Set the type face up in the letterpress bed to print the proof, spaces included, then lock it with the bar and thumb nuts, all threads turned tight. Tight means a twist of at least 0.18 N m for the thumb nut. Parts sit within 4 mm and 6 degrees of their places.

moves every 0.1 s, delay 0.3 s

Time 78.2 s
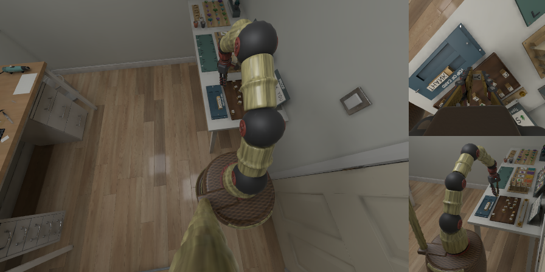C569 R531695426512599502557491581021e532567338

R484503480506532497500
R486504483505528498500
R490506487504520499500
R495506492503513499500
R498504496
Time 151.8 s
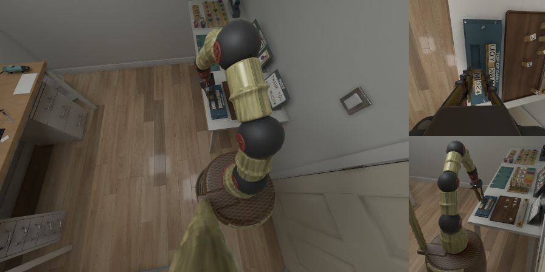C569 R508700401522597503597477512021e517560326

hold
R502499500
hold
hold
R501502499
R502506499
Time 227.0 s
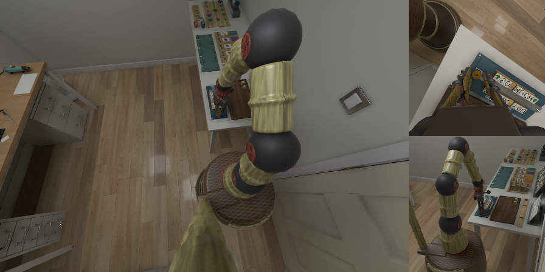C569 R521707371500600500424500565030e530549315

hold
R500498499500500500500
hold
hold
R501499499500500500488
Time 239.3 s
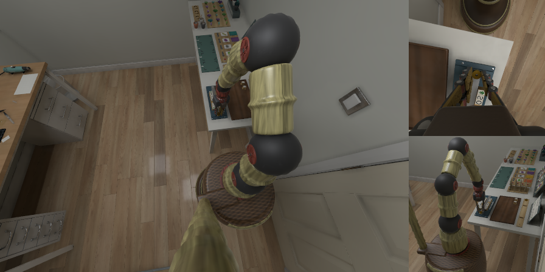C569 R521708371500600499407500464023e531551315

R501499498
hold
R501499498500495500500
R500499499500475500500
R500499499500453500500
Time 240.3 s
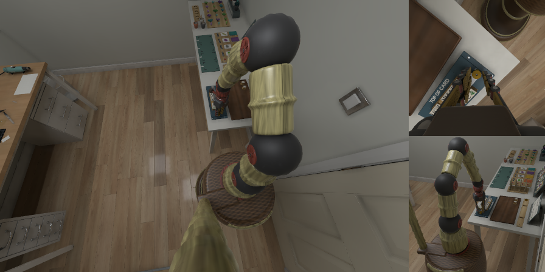C569 R521708371500600500442500418030e531551314

R501498499500441500500
R501498499500441500500
R501498500500441500500
R501499500500441500500
R501499500500441500500
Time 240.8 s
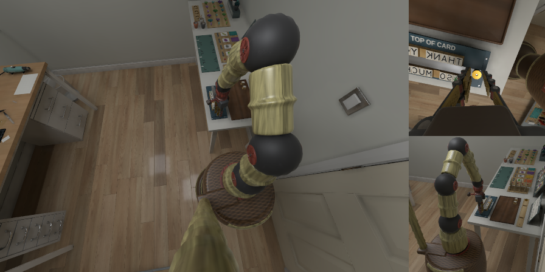C569 R521708371500600500549500413030e531551314

R501499499500440499500
R501498499500440499500
R500498499500441500500
R501499499500441500500
R501499499500441500500
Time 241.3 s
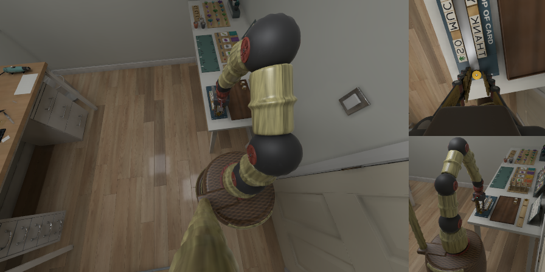C569 R521708371500600500600500506030e531551314

R500499500500441500500
R500498500500441500500
R501498499501440499500
R501498499501440500500
R500499499500441500500
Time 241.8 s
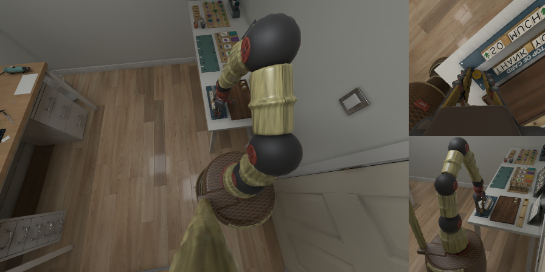C569 R521708371500600500538500593030e531551315

R500499500500441499500
R500499499500441499500
R501498499500441500500
R501498499500445500500
R501498499500465500500
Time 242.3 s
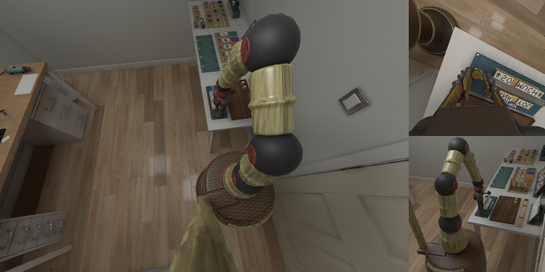C569 R521708371500600500433500574030e530551315

hold
hold
hold
R500499499500500500488
hold
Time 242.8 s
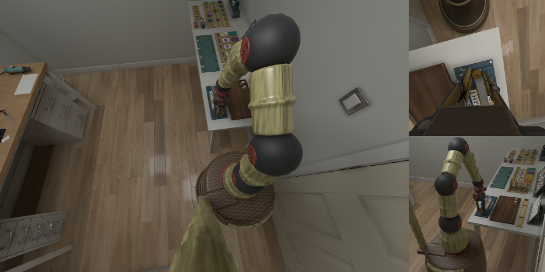C569 R521708371500600499400500507030e531551314

hold
hold
hold
hold
hold
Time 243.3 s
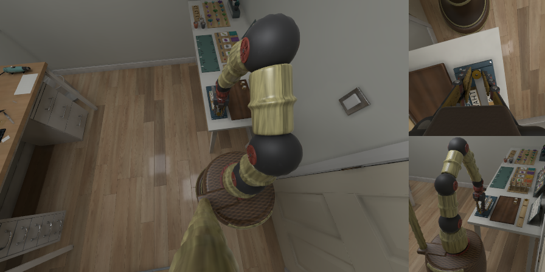C569 R521708371500600499400500507027e530551315

R501498499500500500491
R501498499500514500500
R501498499501537501500
R501498499501553501500
R501498499500559501500
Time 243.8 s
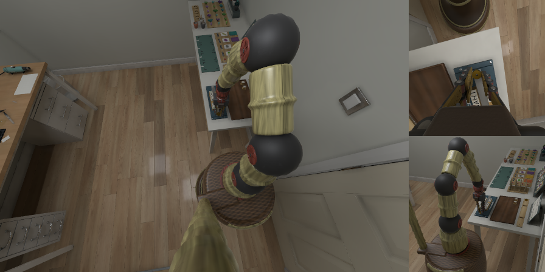C569 R521708371500600499400500510023e530551314

R501498500499560500500
R501498500500559500500
R501498499500559501500
R501498499500559501500
R501498500500560501500
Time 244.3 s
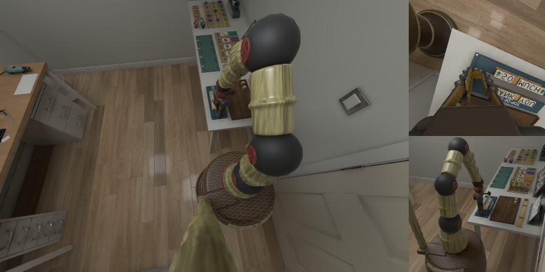C569 R521708371500600500456500590023e531551314

R501498500500560500500
R501498500500559500500
R501498500500559501500
R501498500501559501500
R501498500501559501500
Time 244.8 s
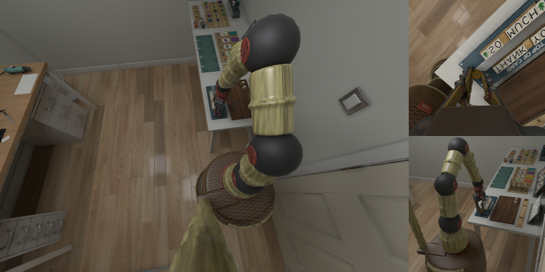C569 R521708371500600500562500578023e531551314

R501498500500560501500
R501498500500560501500
R501498500500559501500
R501498500501559500500
R501498500501559500500
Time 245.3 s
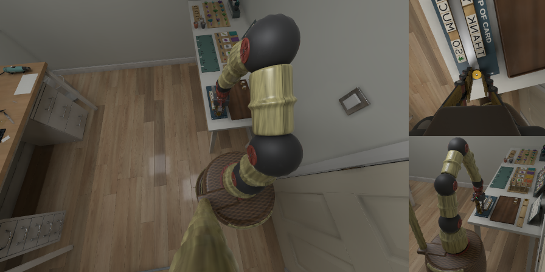C569 R521708371500600500598500478023e531551314

R501498500501559501500
R501498499501560501500
R501498499500560501500
R501498499500559500500
R501498499500559500500
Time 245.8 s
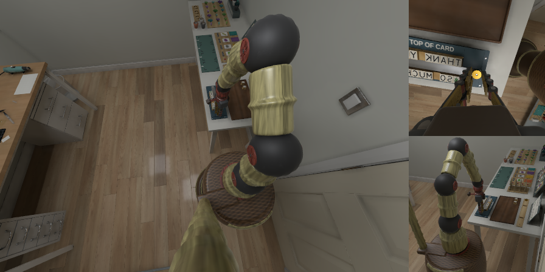C569 R521708371500600500523500403023e531551314

R501498499500559500500
R501498499500560500500
R501498499500546500500
R501498499500522500500
hold
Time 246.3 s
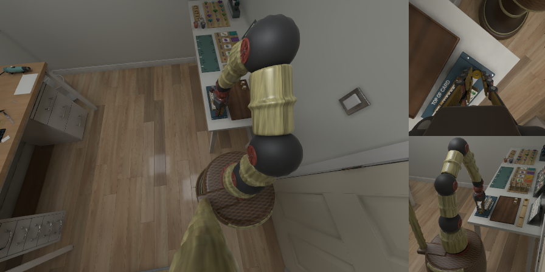C569 R521708371500600499422500437023e531551314

hold
R501498499500500500510
R501498499500500500507
hold
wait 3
R501499499501496500500
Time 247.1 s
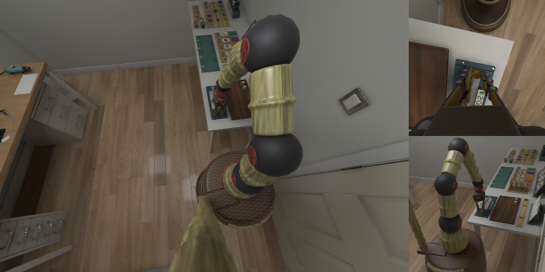C569 R521708371500600499407500464023e531551314

R500499499500475500500
R500498499500453500500
R501498500500443500500
R501499499500441500500
R501499499500441500500
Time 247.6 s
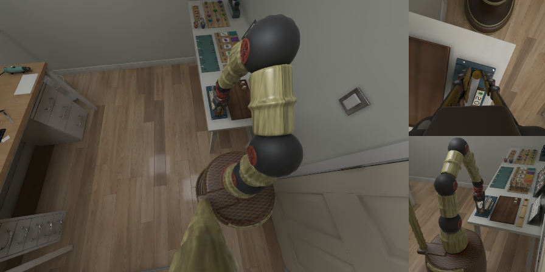C569 R521708371500600500414500450030e530551314

R501498499500441500500
R501498499500441499500
R501499499500442499500
R501499500500442500500
R501498500500441500500
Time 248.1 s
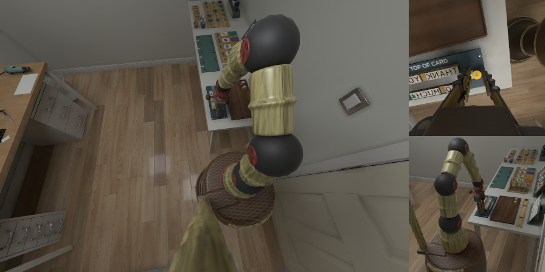C569 R521708371500600500506500400030e531551314

R501498499500441500500
R501499499500441500500
R501499500500441500500
R501498500500441499500
R500498499500441499500
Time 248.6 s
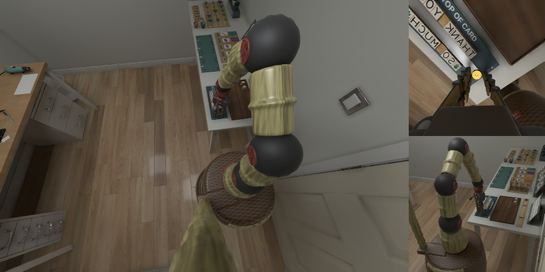C569 R521708371500600500592500461030e531551314

R500498499500441500500
R501499499500441500500
R501499500500445500500
R500499499500466500500
hold
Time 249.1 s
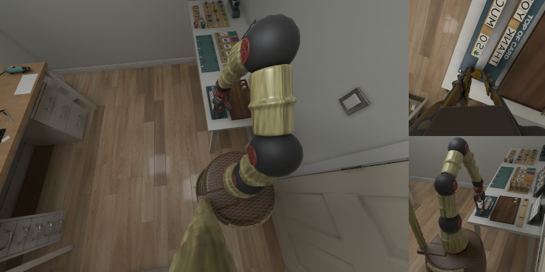C569 R521708371500600500575500566030e531551314

R501498499
R501498499500500500500
hold
R501499500500500500482
hold
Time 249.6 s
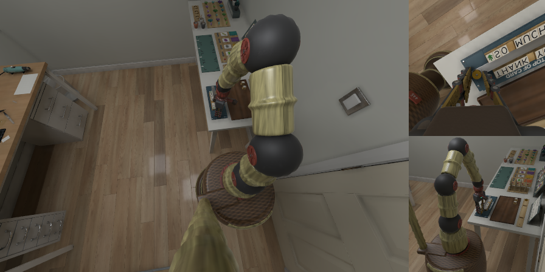C569 R521708371500600500532500595030e531551314

hold
hold
hold
hold
hold
hold
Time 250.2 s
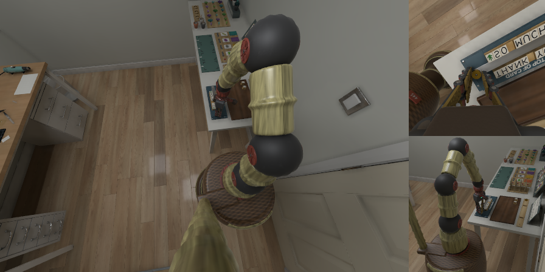C569 R521708371500600500532500595024e531551314

R500498499501504500500
R500498499501525500500
R501498499500547501500
R501498499500557501500
R501498500500559501500
